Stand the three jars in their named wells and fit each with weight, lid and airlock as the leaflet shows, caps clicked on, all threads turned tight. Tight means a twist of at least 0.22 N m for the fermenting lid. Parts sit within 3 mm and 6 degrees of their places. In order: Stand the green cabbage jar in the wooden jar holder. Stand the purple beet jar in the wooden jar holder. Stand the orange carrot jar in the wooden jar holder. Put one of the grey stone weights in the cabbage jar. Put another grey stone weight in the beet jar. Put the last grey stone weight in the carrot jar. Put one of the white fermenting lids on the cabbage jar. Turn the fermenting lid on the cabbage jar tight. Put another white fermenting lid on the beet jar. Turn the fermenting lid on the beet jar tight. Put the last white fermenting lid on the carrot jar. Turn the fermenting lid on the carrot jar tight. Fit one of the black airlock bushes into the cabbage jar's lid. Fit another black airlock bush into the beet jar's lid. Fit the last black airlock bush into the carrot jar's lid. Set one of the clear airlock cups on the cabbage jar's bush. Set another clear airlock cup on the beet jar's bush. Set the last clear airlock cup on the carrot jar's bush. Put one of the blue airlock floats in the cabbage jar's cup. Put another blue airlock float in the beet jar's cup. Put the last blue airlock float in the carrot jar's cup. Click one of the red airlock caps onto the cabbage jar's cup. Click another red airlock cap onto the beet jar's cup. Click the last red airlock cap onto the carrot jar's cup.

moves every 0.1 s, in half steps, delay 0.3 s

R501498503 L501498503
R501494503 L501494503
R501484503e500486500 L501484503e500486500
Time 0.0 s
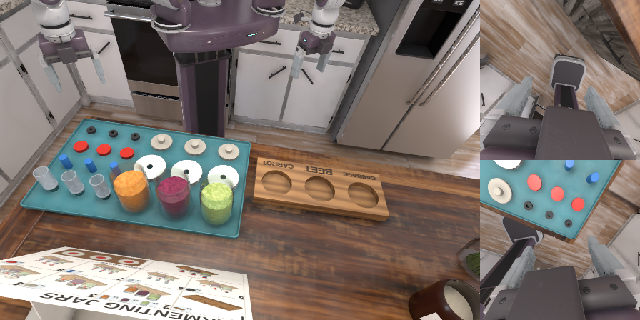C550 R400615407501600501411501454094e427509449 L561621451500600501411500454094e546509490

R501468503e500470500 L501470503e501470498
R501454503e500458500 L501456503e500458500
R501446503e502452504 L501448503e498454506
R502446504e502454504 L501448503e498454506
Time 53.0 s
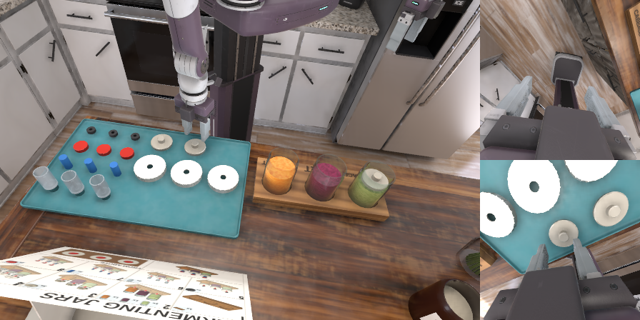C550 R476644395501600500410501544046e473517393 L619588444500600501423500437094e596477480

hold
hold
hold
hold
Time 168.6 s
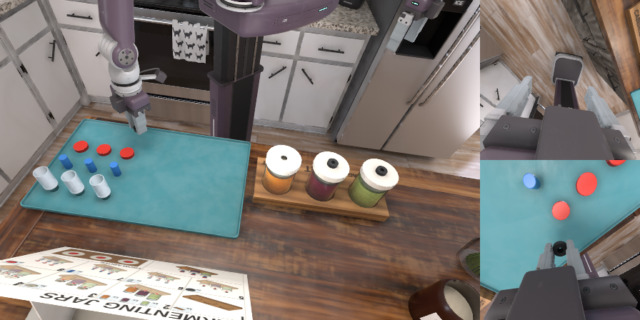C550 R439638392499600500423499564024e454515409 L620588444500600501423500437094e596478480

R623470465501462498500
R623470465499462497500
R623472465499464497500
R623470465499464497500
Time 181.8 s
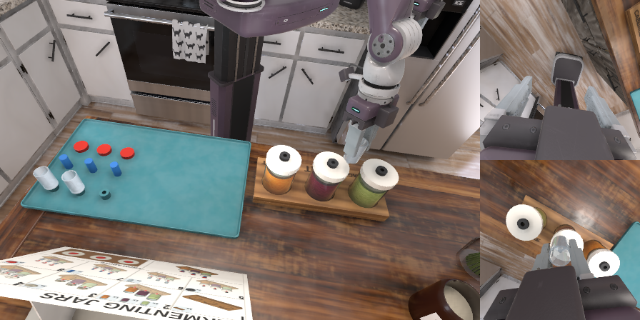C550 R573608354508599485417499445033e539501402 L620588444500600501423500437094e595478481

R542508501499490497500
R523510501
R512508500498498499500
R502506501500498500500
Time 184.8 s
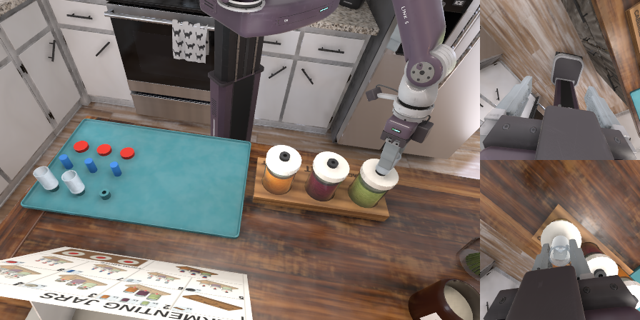C550 R593618355512598487427500431033e551515400 L620588444500600501423500437094e595477481

hold
hold
hold
hold
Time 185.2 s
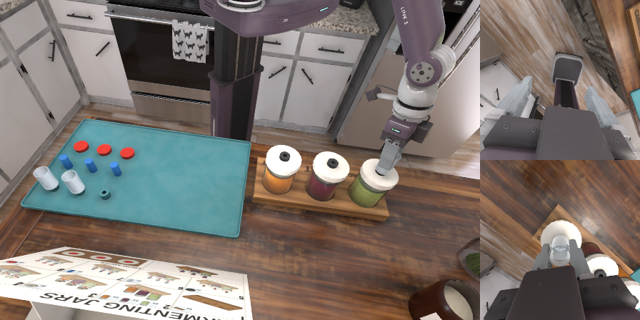C550 R593618355512598487427500431033e551515400 L620588444500600501423500437094e596478481

R497498501500500500515
R497498501
hold
hold
R498492503
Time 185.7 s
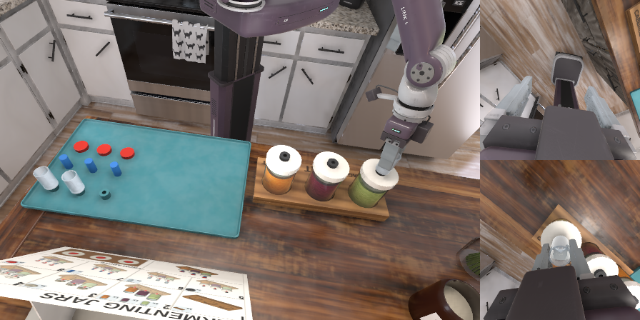C550 R593618355512598487427500431042e551515400 L620588444500600501423500437094e595478481

R498482503
R498470503
R496456502
R487450501500502500504
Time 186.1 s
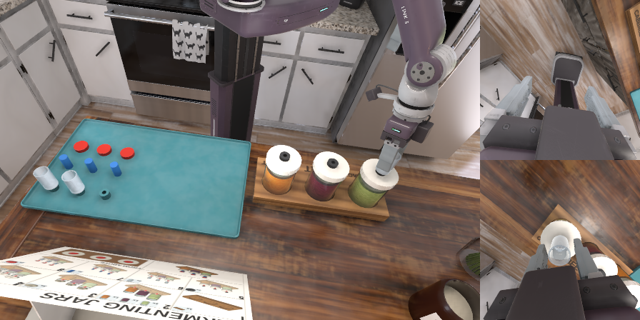C550 R593617355512598487427500431048e551515401 L620588444500600501423500437094e595478481

R474456500500506500500
R454470501500510500500
R436482499500514500500
R417492499500520500500
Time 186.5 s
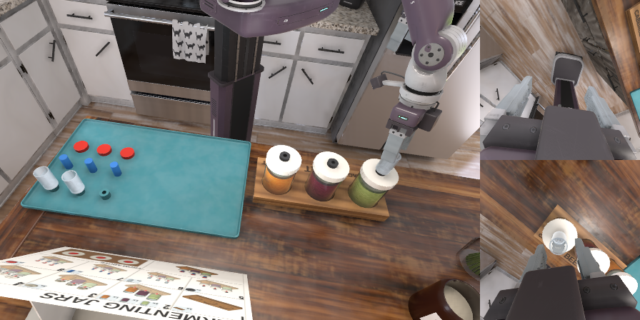C550 R592609355512598487427500432052e549509402 L620588444499600501423500437094e595478481

R400502499500524500500
R386510500502526501500
R377516499502528501500
R372518498502530501500
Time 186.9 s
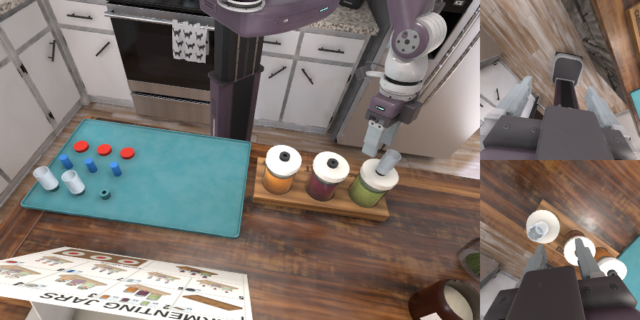C550 R580605354511598485421500439052e541502403 L620588444499600501423500437094e595478481

R372520498499530502500
R372520498499530502500
R372520498501530503500
R371518500501530503500
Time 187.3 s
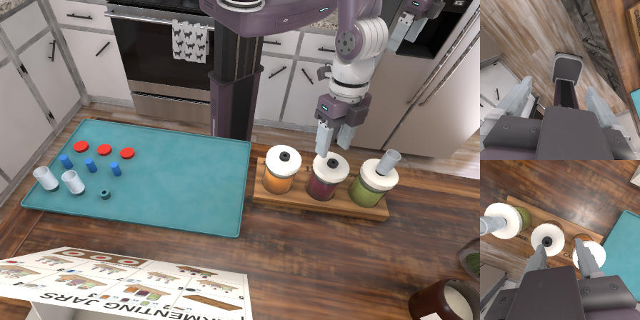C550 R552609354508598484409501459052e530497402 L620588444499600501423500437094e595478481

R371518500499530502500
R372518498499530502500
R370520499501530503500
R370520499501530503500
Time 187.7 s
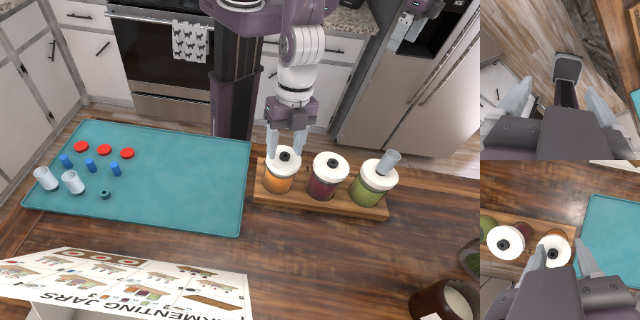C550 R526613353504598483402500479052e517497399 L620588443499600501423500437094e596478481

R370518499499530502500
R371518500499530502500
R371518500501530503500
R370518499501530503500
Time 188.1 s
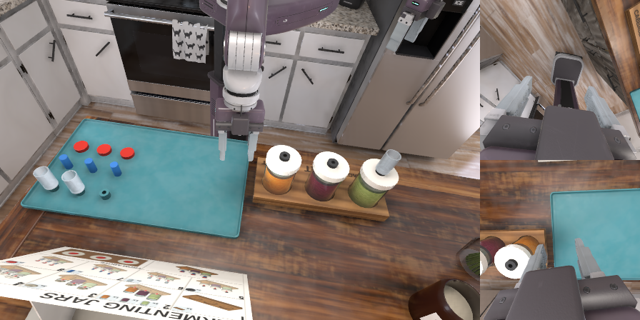C550 R500617353501598482400501500052e503499396 L620588443499600501423500437094e596478481

R369518500499530502500
R370518501499530502500
R370518501499530502500
R372518502501530503500
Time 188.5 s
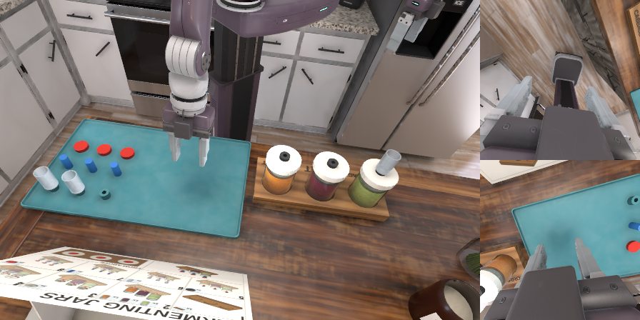C550 R474622352497599483402501521052e487503394 L620588443500600501423500437094e596478480

R372518502501530503500
R371518500499530502500
R371518500499530502500
R376518500501528503500
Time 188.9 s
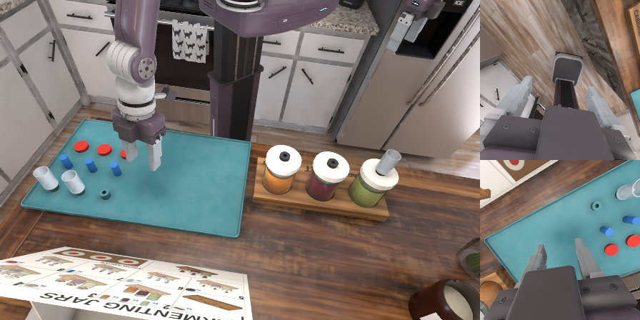C550 R448626352494599484409501541052e472510395 L620588443500600501423500437094e596478480

R385516501501526503500
R399516501499524502500
R416518500499520502500
R435518501498516503500
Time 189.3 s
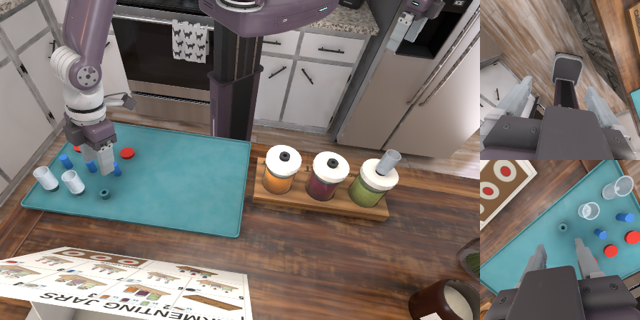C550 R422630352491599486419501559052e458520396 L619588443500600501423500437094e596478480

R454518501498512503500
R473514501
R487510501501504503500
R496504502
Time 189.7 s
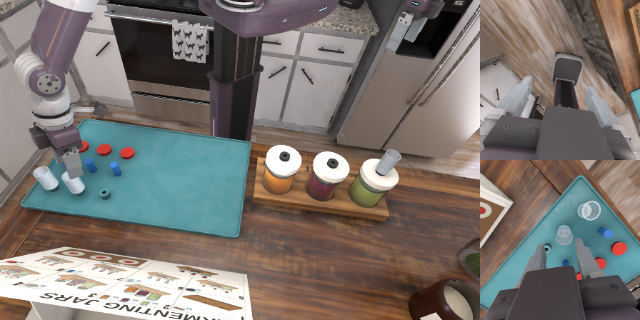C550 R407633352489599487427501568052e450531397 L619588443500600501423500437094e596478481

R500500500500500500500
hold
hold
R501498503
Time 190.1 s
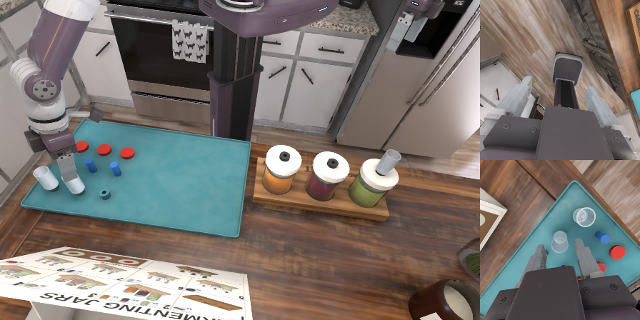C550 R403636352487598488430500571052e448535397 L620588443500600501423500437094e596478481

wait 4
R503498502
hold
R503496502
hold
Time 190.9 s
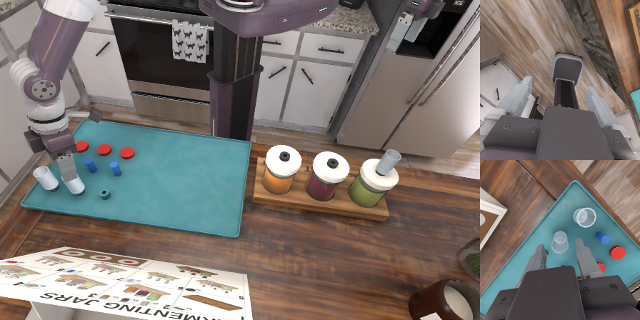C550 R403636352488599488429500571052e448536397 L620588443500600501423500437094e596478480

hold
R502514504
R504530505
R502538504
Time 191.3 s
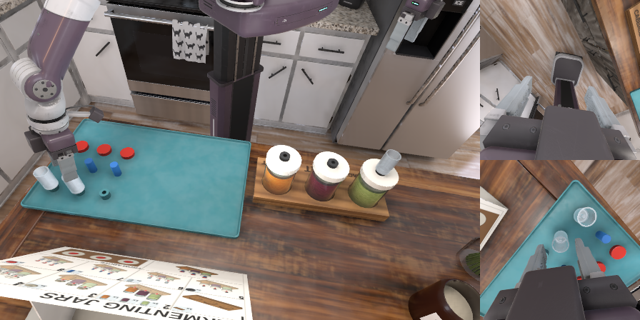C550 R403636351488598488429500571052e448535397 L620588443500600501423500437094e596478480

R502538501
R501536503
R501530503
R501516503
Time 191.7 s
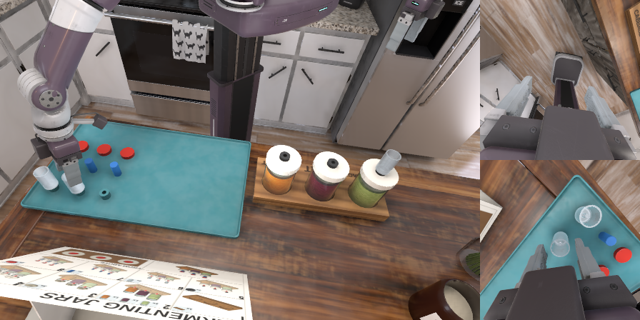C550 R404642352488599488429500571052e448540397 L620588443500600501423500437094e596478480

hold
hold
hold
R501498503500500500472
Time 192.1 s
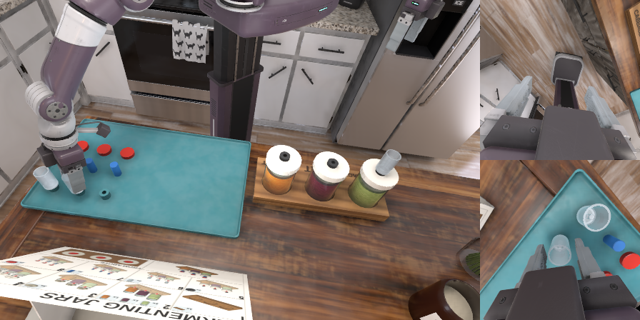C550 R404648352488599488429500571052e448546397 L619588443500600501423500437094e596478480

hold
hold
hold
hold
hold
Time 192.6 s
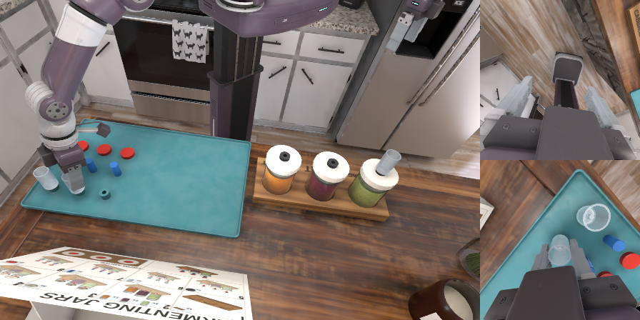C550 R404648352488599488429500571035e448546397 L620588443500600501423500437094e596478480

R502490501
R502482501
R503470502
R509462504500498500500
R523458505500496500500
R537460505500492500500
R556464506501486498500
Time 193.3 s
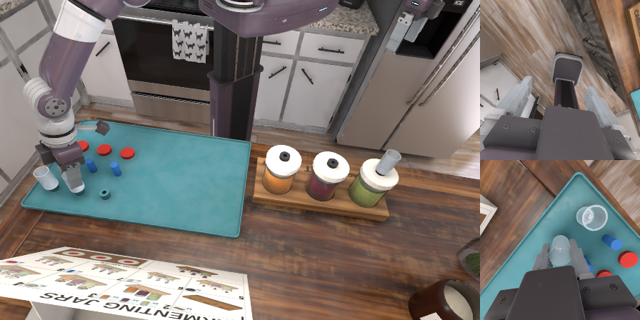C550 R404645352487598488429500571033e448543396 L619588443500600501423500437094e596478480

R573466505501482498500
R592468505501478498500
R608468506501474498500
R622468508501470498500
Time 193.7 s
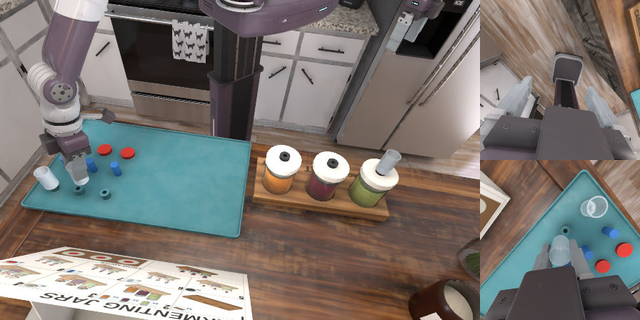C550 R409638352488598487426500568033e451532396 L620588444500600501423500437094e596478480

R626466508501468498500
R629468508501468498500
R629468508499468497500
R629468508499468497500
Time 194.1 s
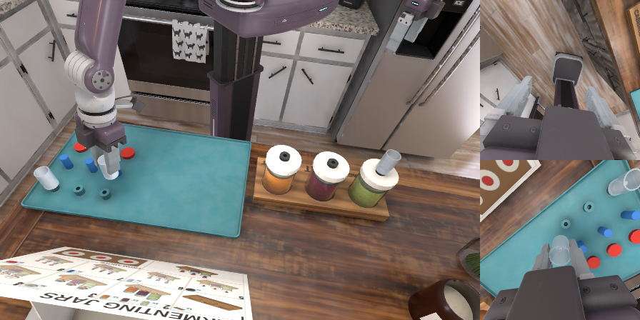C550 R432631353490598485415499552033e462518395 L620588443500600501423500437094e596478480

R628468509501468498500
R628468509501468498500
R629468508501468498500
R629466508499468497500
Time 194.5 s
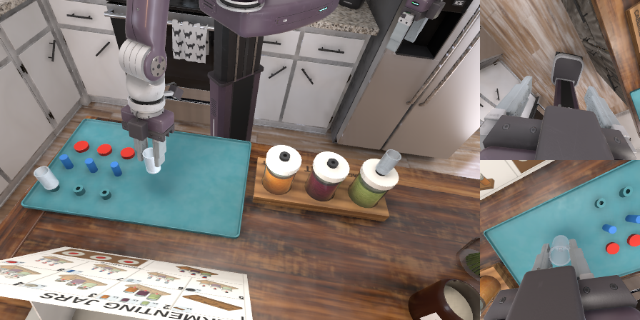C550 R458624354494598483405500531033e476507395 L620588443500600501423500437094e596478480

R629466508499468497500
R630468509501468498500
R630468509501468498500
R630468509501468498500
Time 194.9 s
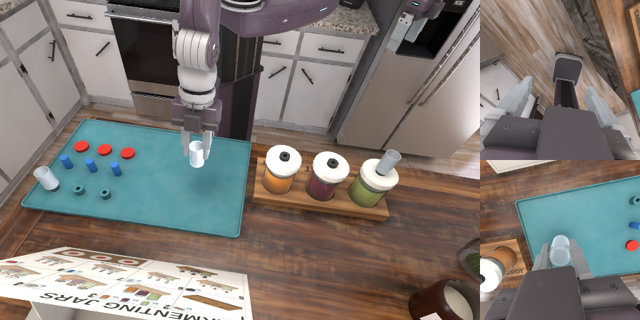C550 R481619355497598483401499512033e492499397 L620588443500600501423500437094e596478480

R629468510499470497500
R629476510499470497500
R629484510502468497500
R629492508502468497500
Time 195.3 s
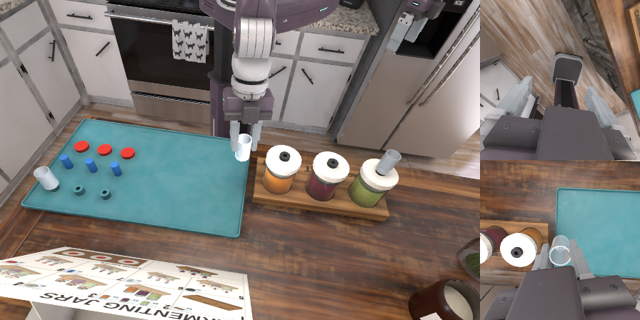C550 R510612357501598483401499487033e507494400 L620588443500600501423500437094e596478480

R626498508499468497500
R616500509499472497500
R602502509499476497500
R581504507499480497500
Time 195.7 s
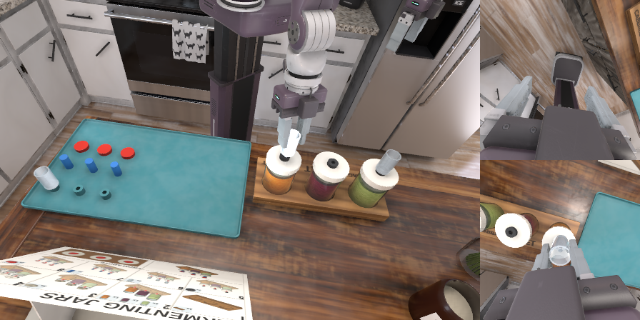C550 R536608358505599484406500466033e520493403 L620588444500600501423500437094e595478480

R563506505499484497500
R543508504501488498500
R524512504
R512508500498498499500
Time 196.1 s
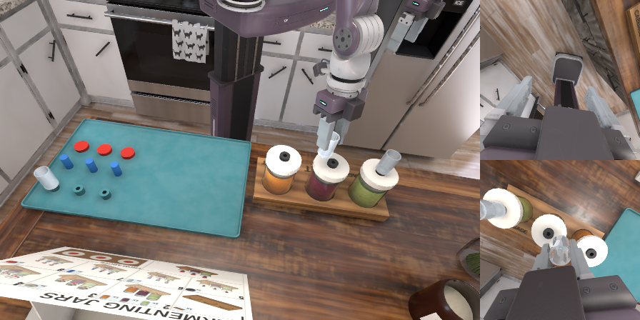C550 R557609359508599485414500450033e531496404 L620588444500600501423500437094e595478481

R503506502
hold
hold
hold
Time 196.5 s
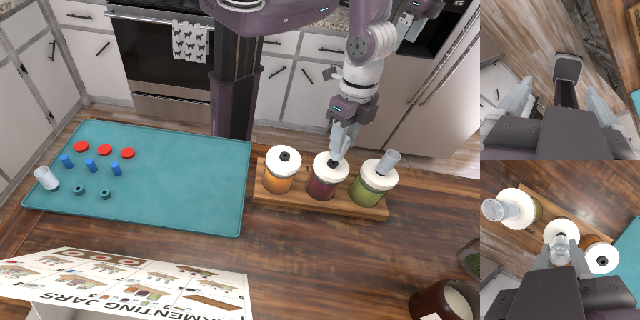C550 R564612359510599486416500445033e535499403 L620588444500600501423500437094e595478481

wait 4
R497498501
hold
hold
hold
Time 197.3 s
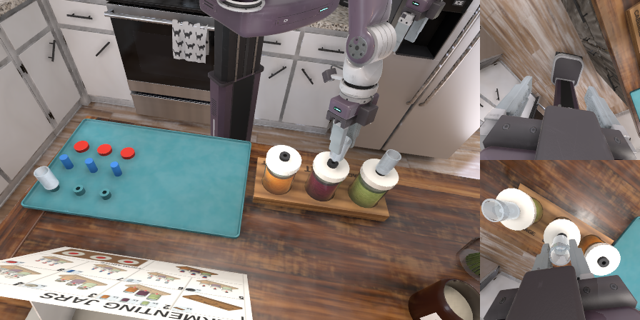C550 R564612359510598485417500445033e535499403 L620588444500600501423500437094e595478481

R499500502
R499502502
R499504502
R499508502
R499510502
R499510502
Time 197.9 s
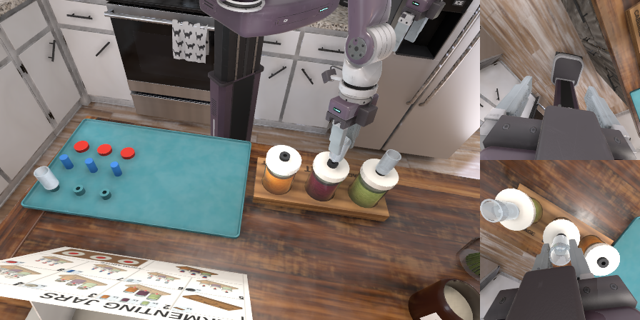C550 R564613359510598485417500445033e535500403 L620588444500600501423500437094e595478481

R499508502
R499510502
R499510502
R501510503
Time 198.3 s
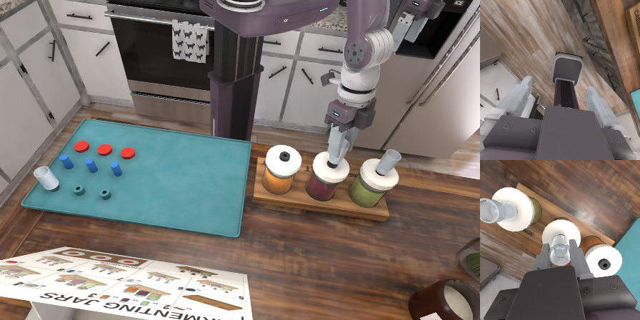C550 R564615359510598486417500445033e535501402 L620588444500600501423500437094e595478481

R501510503
R499498502
hold
hold
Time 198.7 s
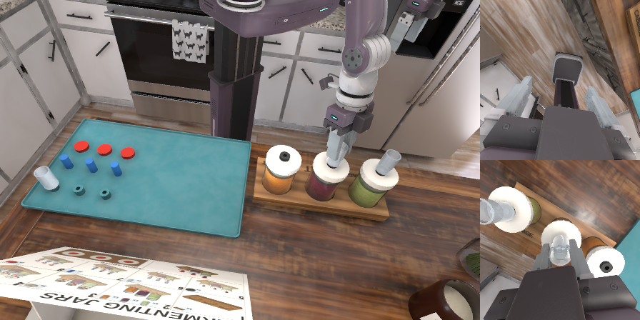C550 R564617359510598486417500445033e536503401 L620588444500600501423500437094e595478481

hold
hold
hold
R498498503500500500515
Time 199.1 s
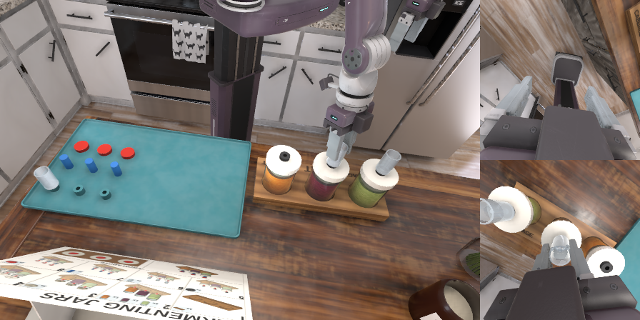C550 R564617359510598486417500445033e536503401 L620588443500600501423500437094e596478480

hold
hold
R499492502
R499482502
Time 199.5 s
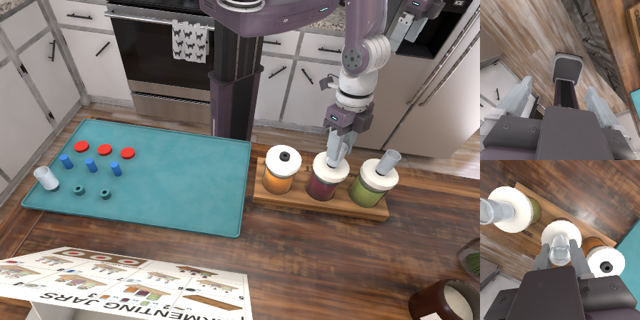C550 R564617359510598486417500445047e536503401 L620588444500600501423500437094e595478481

R499468502
R496454502500500500504
R484454502500502500500
R470462502500506500500
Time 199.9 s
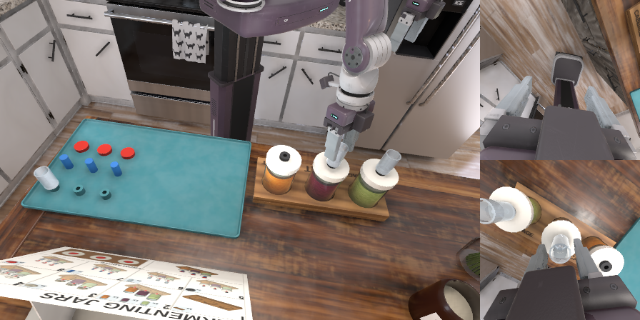C550 R564616359510598486417500445048e536502401 L620588443500600501423500437094e595478481

R452474500500512500500
R435482498500516500500
R414494496500520500500
R395504496499524502500
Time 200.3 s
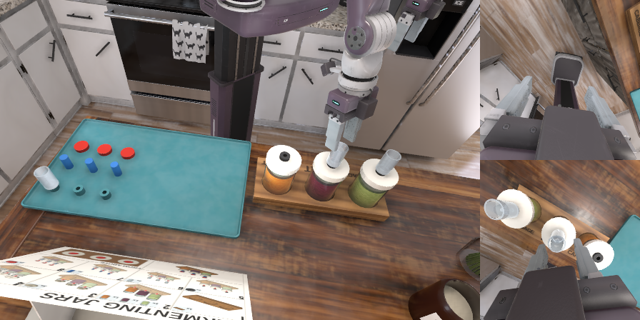C550 R561607359510598485416500446048e532496404 L620588444499600501423500437094e595478481

R382512497499528502500
R375518497499530502500
R371520497499530502500
R371522497499530502500
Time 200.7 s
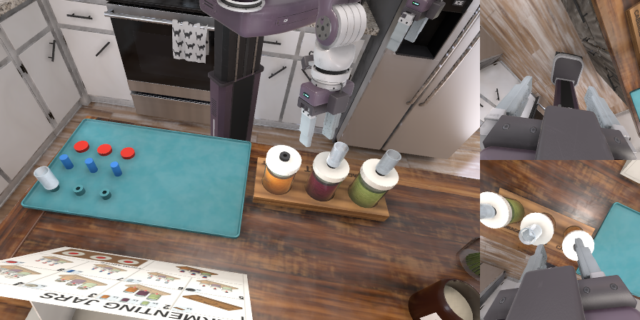C550 R547605358508598484410501457052e523492405 L620588444499600501423500437094e596478481

R371520497499530502500
R370522499499530502500
R370520499499530502500
R370520499501530503500
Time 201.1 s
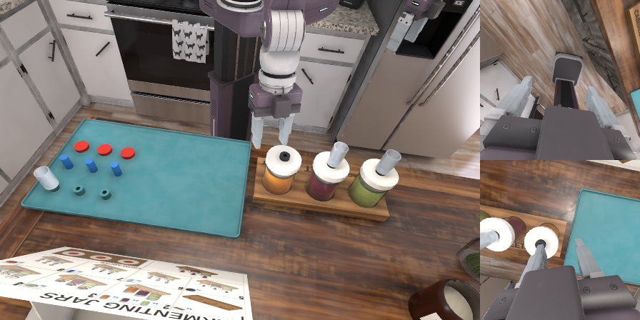C550 R518610357505598482402501479052e510493402 L620588444499600501423500437094e596478480

R368520498501530503500
R368522498499530502500
R369522500498532503500
R370520501498532503500
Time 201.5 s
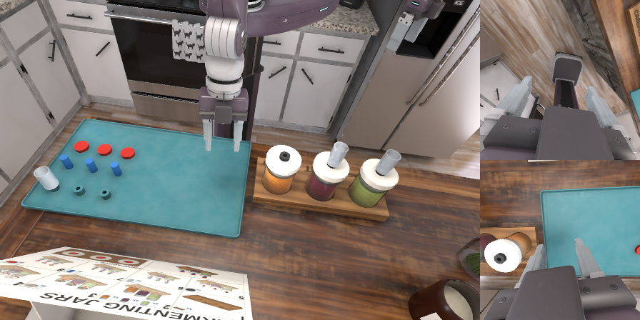C550 R492614356501598481400501500052e496496400 L620588443499600501423500437094e596478480

R371520500498530503500
R370520499499530502500
R370520501501530503500
R370520501499530504500
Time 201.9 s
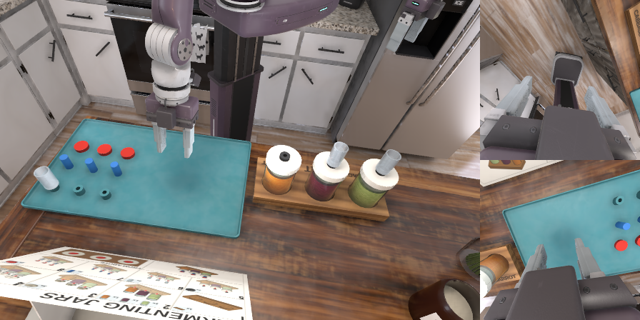C550 R466619356497598481402501522052e481502398 L620588443500600501423500437094e596478480

R371518500498530503500
R372518498498532503500
R372518498499530502500
R372520498499530502500
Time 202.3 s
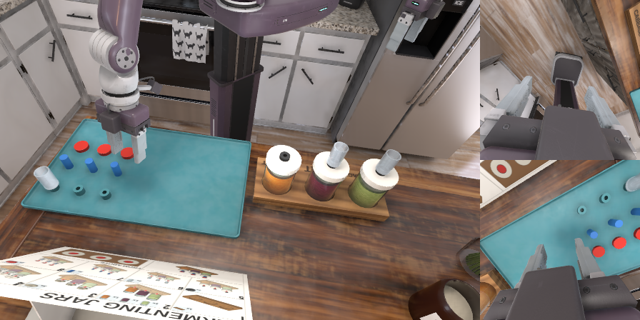C550 R439624355493598482409501542052e466510398 L619588443500600501423500437094e596478480

R377520499498530503500
R386520500499528504500
R402520500499524504500
R419520500498520503500
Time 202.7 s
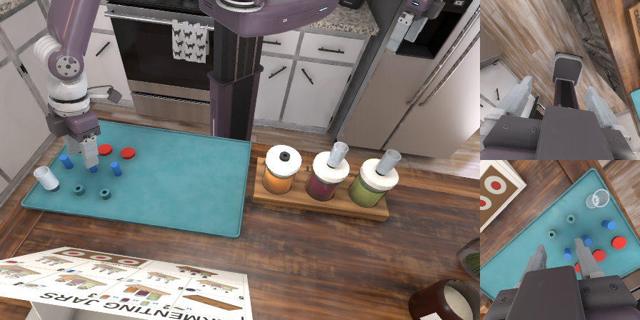C550 R413628354489598484420501561052e453522399 L620588443500600501423500437094e596478480

R440518501498514503500
R458518502499510502500
R476514501
R490510501
